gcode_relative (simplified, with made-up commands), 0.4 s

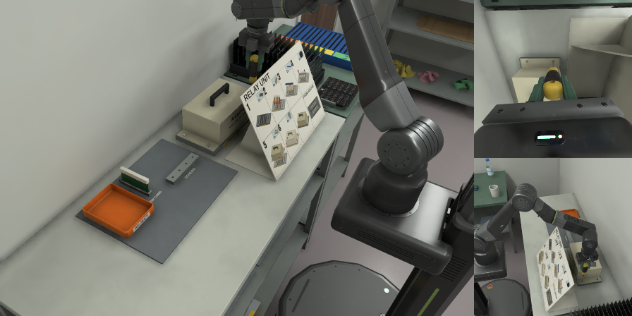R 629 -263 193, -1 0 -100, -100 -7 1, 31. Base. Camera 74 901 934, 34 -66 -68, -87 -50 5

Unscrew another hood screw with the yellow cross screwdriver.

G91 G1 X1.8 Y1.2 Z0.2 A0.3 B0.0 C47.1 S22.0
